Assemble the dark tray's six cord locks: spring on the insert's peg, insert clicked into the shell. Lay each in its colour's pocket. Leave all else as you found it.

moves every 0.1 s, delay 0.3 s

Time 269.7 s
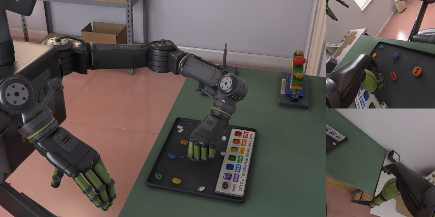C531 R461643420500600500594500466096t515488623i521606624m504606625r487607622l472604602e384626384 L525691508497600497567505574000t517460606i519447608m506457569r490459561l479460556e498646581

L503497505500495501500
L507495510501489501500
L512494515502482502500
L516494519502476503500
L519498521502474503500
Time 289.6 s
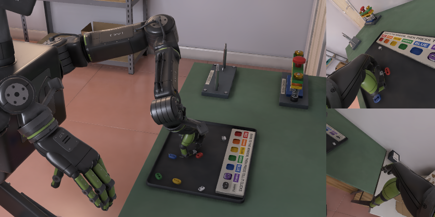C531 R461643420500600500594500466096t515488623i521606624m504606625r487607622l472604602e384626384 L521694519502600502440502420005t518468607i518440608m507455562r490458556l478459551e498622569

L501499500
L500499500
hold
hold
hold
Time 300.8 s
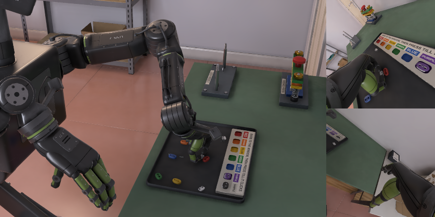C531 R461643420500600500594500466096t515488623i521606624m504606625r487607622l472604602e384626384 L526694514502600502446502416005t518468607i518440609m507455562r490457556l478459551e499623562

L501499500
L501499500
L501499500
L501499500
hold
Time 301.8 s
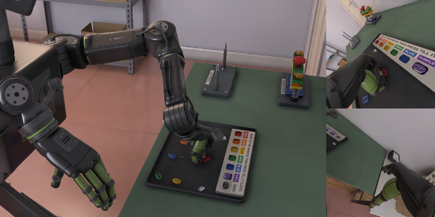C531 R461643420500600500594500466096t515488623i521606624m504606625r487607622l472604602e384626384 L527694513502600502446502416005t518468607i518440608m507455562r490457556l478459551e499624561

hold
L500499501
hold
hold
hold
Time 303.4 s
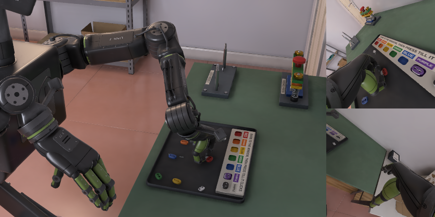C531 R461643420500600500594500466096t515488623i521606624m504606625r487607622l472604602e384626384 L529694512502600502446502416005t518468606i518440608m507455562r490457556l478459551e499624560

hold
L501499500
L501500500
L501500500
hold
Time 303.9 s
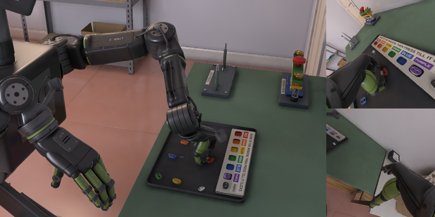C531 R461643420500600500594500466096t515488623i521606624m504606625r487607622l472604602e384626384 L529694511502600502446502416005t518468606i518440608m507455562r490457556l478459551e499624560

L501499500
hold
L501499500
L501499500
hold
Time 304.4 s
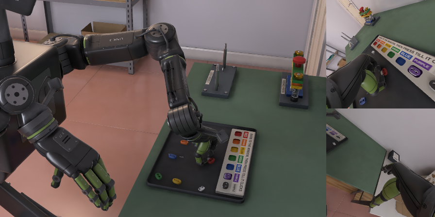C531 R461643420500600500594500466096t515488623i521606624m504606625r487607622l472604602e384626384 L530694511502600502446502416005t518468606i518440608m507455562r490457556l478459551e499624559

hold
hold
hold
hold
hold
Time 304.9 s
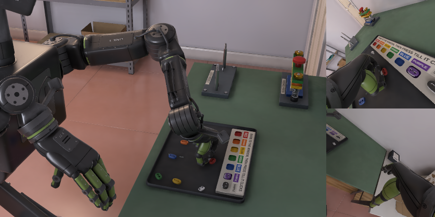C531 R461643420500600500594500466096t515488623i521606624m504606625r487607622l472604602e384626384 L530694511502600502446502416005t518468606i518440608m507455562r490457556l478459551e499624559

L500498502
L500497503
hold
L500499500
hold
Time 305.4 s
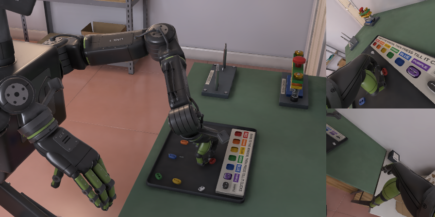C531 R461643420500600500594500466096t515488623i521606624m504606625r487607622l472604602e384626384 L530694511502600502446502416005t518468606i518440608m507455562r490457556l478459551e499624559

L501499500
L501499500
L501500500
L501500500
L501499500
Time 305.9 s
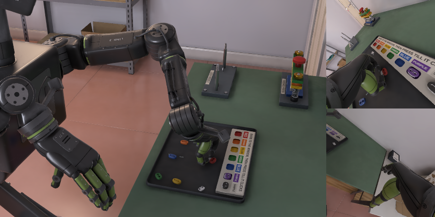C531 R461643420500600500594500466096t515488623i521606624m504606625r487607622l472604602e384626384 L531694511502600502446502416005t518468606i518440608m507455562r490457556l478459551e499624559

L501499500
L501499500
hold
L501500500
hold
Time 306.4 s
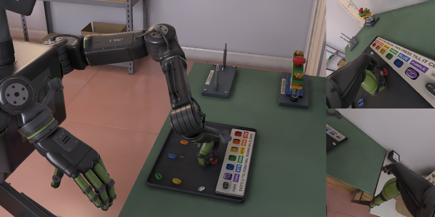C531 R461643420500600500594500466096t515488623i521606624m504606625r487607622l472604602e384626384 L532694510502600502446502416005t518468606i518440608m507455562r490457556l478459551e499625558

L501499500
L501499500
Lt499496498i501506496
L500500500
L501499499
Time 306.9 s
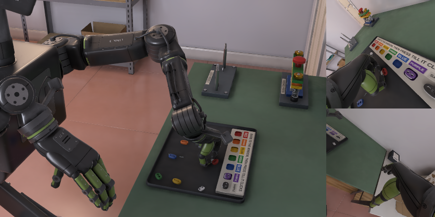C531 R461643420500600500594500466096t515488623i521606624m504606625r487607622l472604602e384626384 L532694510502600502446502416005t518468606i518440608m507455562r490457556l478459551e499625557

hold
hold
hold
hold
hold
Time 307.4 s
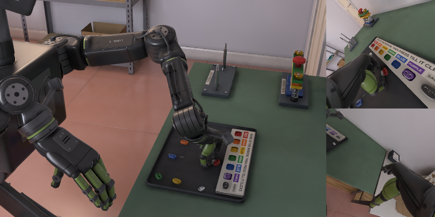C531 R461643420500600500594500466096t515488623i521606624m504606625r487607622l472604602e384626384 L533694509502600502446502416005t517468607i518441608m507455562r490457556l478459551e499625557

hold
L496499503
L493499505
L492499506
L493499506
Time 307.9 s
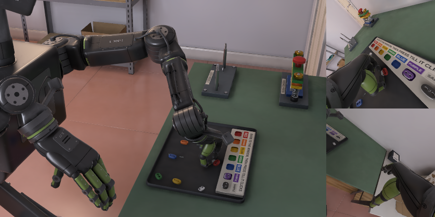C531 R461643420500600500594500466096t515488623i521606624m504606625r487607622l472604602e384626384 L533694509502600502446502416005t517468607i518441608m507455562r490457556l478459551e499625557

L495499504
L498499502
hold
hold
Lt501495498i501505498
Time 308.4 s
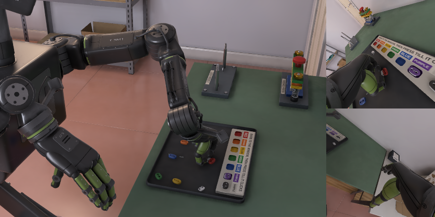C531 R461643420500600500594500466096t515488623i521606624m504606625r487607622l472604602e384626384 L530694511502600502446502416005t517468607i518441608m507455562r490457556l478459551e499625560

hold
Lt500498499i500503499
Lt499500500i500500499
Lt500502500i500498500
Lt500504500i500496500
Lt500503500m500500501r500501501l500500501
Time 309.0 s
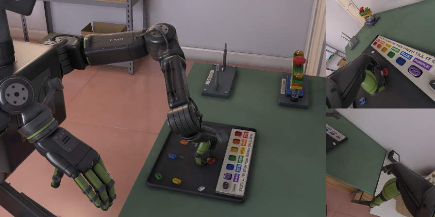C531 R461643420500600500594500466096t515488623i521606624m504606625r487607622l472604602e384626384 L530694511502600502446502416005t517468607i518441608m507455562r490457556l478459551e499625559

Lt500501500m500501506r500502504l500500503
Li499499500m500500507l500501503
Lm500500506r500501507l501502506
Lm500500506r500501505l500501503
Lr500501504l500500503
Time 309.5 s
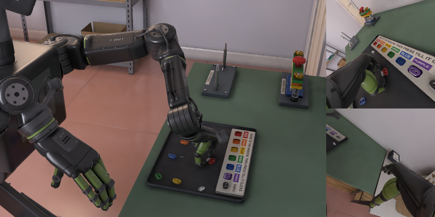C531 R461643420500600500594500466096t515488623i521606624m504606625r487607622l472604602e384626384 L530694511502600502446502416009t517471607i518437608m507456566r490459558l478459553e499625559

Lm500500502r500500502l500500502
Lt500504500i499496500m500500502r500500502l501501503
hold
hold
hold
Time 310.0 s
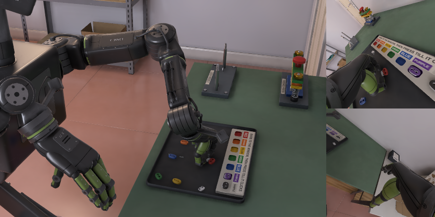C531 R461643420500600500594500466096t515488623i521606624m504606625r487607622l472604602e384626384 L530694511502600502446502416009t517471607i518436608m507456573r490460564l478460558e499625559

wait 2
L501499500500501500500
L505499498500503500500
L507499496500504500500
L507499495
L505499496e499498494
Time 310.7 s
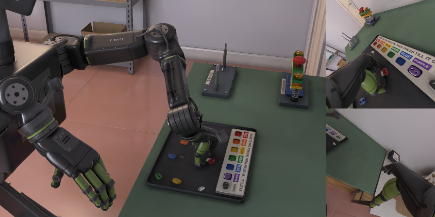C531 R461643420500600500594500466096t515488623i521606624m504606625r487607622l472604602e384626384 L530694511502600502445502416015t517475607i517432608m507456574r490460566l479461560e499625559

hold
hold
hold
L501499501i500499500
L501499500500499500500
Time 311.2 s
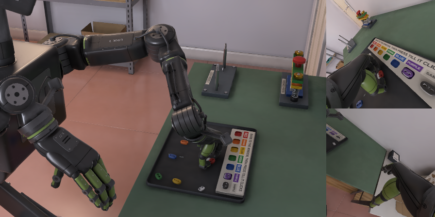C531 R461643420500600500594500466096t515488623i521606624m504606625r487607622l472604602e384626384 L533695509502600502443502418015t517475607i517432608m507456574r490460566l479461560e498624557

L501499499
L501499499
hold
hold
hold
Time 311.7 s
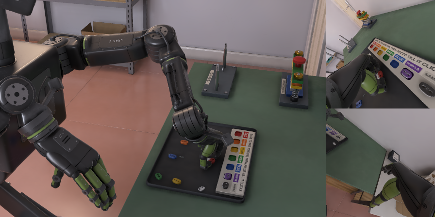C531 R461643420500600500594500466096t515488623i521606624m504606625r487607622l472604602e384626384 L534694508502600502443502418016t517475607i517431608m507456574r490460566l479461560e498625556

L498499502
L497499503
L497499502
hold
hold
hold
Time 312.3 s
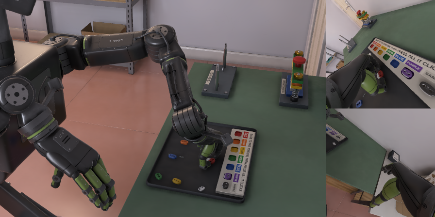C531 R461643420500600500594500466096t515488623i521606624m504606625r487607622l472604602e384626384 L533695508502600502443502418016t517475607i517431608m507456574r490460566l479461560e498625557

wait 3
Lt501494500i501505500
hold
Li500505500
Lt500500499i500503500
Lt499501499i500502499m500500499r500500499l500500499
Lm500500497r500500498l500500498
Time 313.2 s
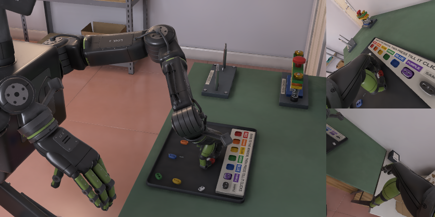C531 R461643420500600500594500466096t515488623i521606624m504606625r487607622l472604602e384626384 L533694508502600502443502418009t518470607i518435608m507456574r490460566l479461560e498625557

Lt500498499i501503499r500500497l500500497
Lm500500497r500500497
Lm500500497l500499498
Li500503499r500499498
Lm500500498l500499499
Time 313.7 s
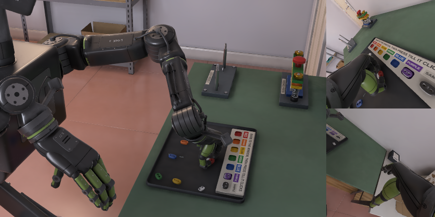C531 R461643420500600500594500466096t515488623i521606624m504606625r487607622l472604602e384626384 L533694508502600502443502418009t517471606i518436608m507456571r490460563l479461557e498625557

hold
L498499503
L496499504
L495499504
L495500503
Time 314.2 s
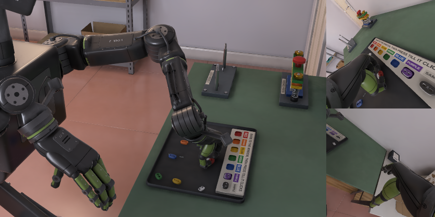C531 R461643420500600500594500466096t515488623i521606624m504606625r487607622l472604602e384626384 L533694509502600502443502418009t518471606i518436608m507456568r490459561l478460556e498625557

L495500503
L496500504
L497500503
L498500502
L498500502
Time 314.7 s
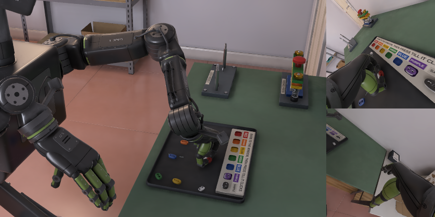C531 R461643420500600500594500466096t515488623i521606624m504606625r487607622l472604602e384626384 L530694510502600502443502418009t518470606i518437608m507456568r490459561l478460556e499624559

hold
hold
hold
Lt499500500i500502500
Lt501500500i500501500
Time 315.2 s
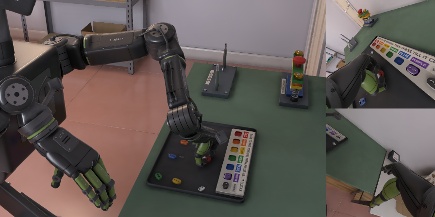C531 R461643420500600500594500466096t515488623i521606624m504606625r487607622l472604602e384626384 L530694510502600502443502418009t518470606i518437608m507456568r490459561l478460556e499624559

Lt500502500i500498500
Lt500505500i500495500
Li499495500
L500499501499500500500t499502500m500500502r500500501l500500501
Lm500500504r500500502l500500502
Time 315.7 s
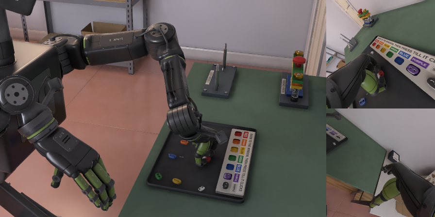C531 R461643420500600500594500466096t515488623i521606624m504606625r487607622l472604602e384626384 L530695510501600502443502418012t518472606i518435608m507456568r490459561l478460556e499624559

Lm500500504r500501503
Lm500500503r500501503l500500502
Lm500500502r500500502
Lr500500502
Ll501501501
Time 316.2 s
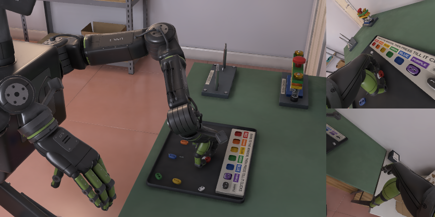C531 R461643420500600500594500466096t515488623i521606624m504606625r487607622l472604602e384626384 L530695510501600501443502418016t517475606i517432608m507456573r491460565l478460558e499624559

Ll501501501
L499498501
L499497501
L500494501
L500491501
L499491501500503500500
L499495501500510500500
L499497501500519500500
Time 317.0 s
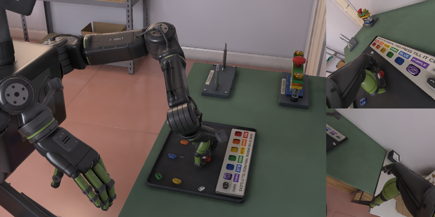C531 R461643420500600500594500466096t515488623i521606624m504606625r487607622l472604602e384626384 L530693510501600501443502418016t517475606i517432608m507456574r491460566l479461559e498623560

L498498502500527500500e498490520
L498498502500533500500
L498498503500535500500
L498498503500535500500
L498499502500534500500e494497532
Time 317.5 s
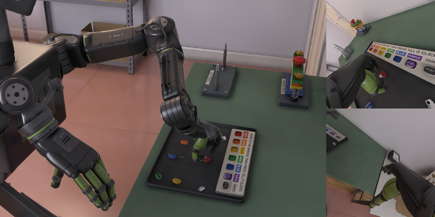C531 R461643420500600500594500466096t515488623i521606624m504606625r487607622l472604602e384626384 L530691510502600501420502440016t517475606i517432608m507456574r491460566l479461559e498619569

L498499502500534500500
L497500502500535500500
L498500502500535500500
L498501502500535500500e491504529
L498501502499530500500
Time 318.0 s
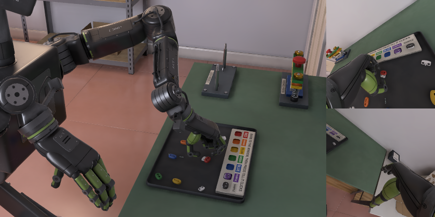C531 R461643420500600500594500466096t515488623i521606624m504606625r487607622l472604602e384626384 L529691511502600499400502501016t517475606i517432608m507456574r491460566l479461559e495619586

L499500502499522499500
L499500502500514500500
L499500501500506500500
hold
hold
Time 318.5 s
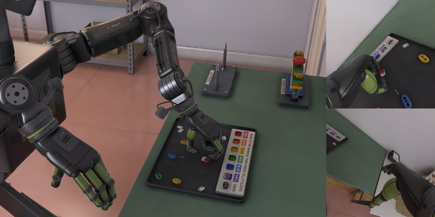C531 R461643421500600500594500466096t515488623i521606624m504606625r487607622l472604602e384626384 L528691512503600498414503552016t517475606i517432608m507456574r491460566l479461559e491621598

hold
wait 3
L503500498500496500500
L506502496500493500500
L504504497500494500500
L501505500
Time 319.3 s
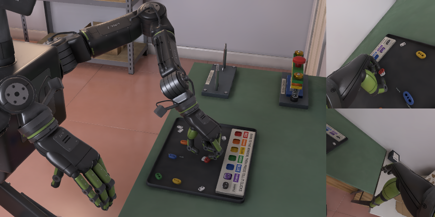C531 R461643421500600500594500466096t515488623i521606624m504606625r487607622l472604602e384626384 L528692512502600498415503553016t517475606i517432608m507456574r491460566l479461559e492621597

L499504501e501500497
L499502501e500498499
L499500500
hold
hold
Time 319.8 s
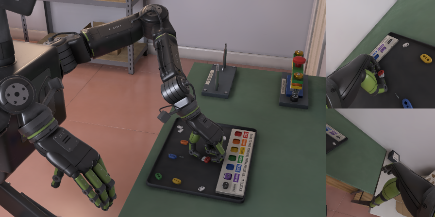C531 R461643421500600500594500466096t515488623i521606624m504606625r487607622l472604602e384626384 L530694511502600498412503547016t517475606i517432608m507456574r491460566l479461559e493622595

hold
Lt500495500i501505500
hold
Li500505500
Li500505500
Lt500502499i500502499
Lt500499499i501504498m500500498r499500498l500500499
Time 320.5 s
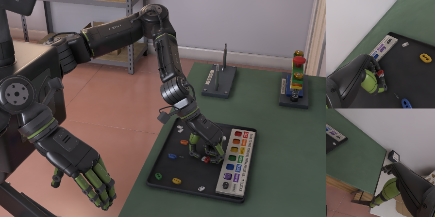C531 R461643421500600500594500466096t515488623i521606624m504606625r487607622l472604602e384626384 L530694510502600498412503547010t517471607i518436608m507456574r491460566l479461559e493622595

Lt501497498m500500497r500500497l500500497
Lt501495498i501504498m500500497r500500497l501500497
Lt500495499i500505499m500500497r500500497
Lt500496499m500500497r500500497l501499498
Li501504499m500500497r500500497l500500498
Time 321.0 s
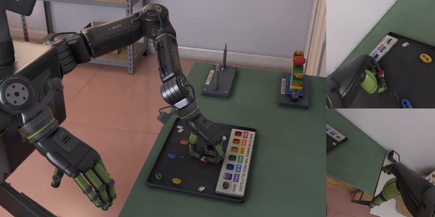C531 R461643421500600500594500466096t515488623i521606624m504606625r487607622l472604602e384626384 L530694510502600498412503547008t518470606i518438607m507456571r490460564l479461557e493622595

Lt500495498i501505498m500500497r500500497l500500498
Lm500500497r500500497l500500498
Lm500500497l500499498
Lm500500497r500499498l500499498
Li501505498m500499498
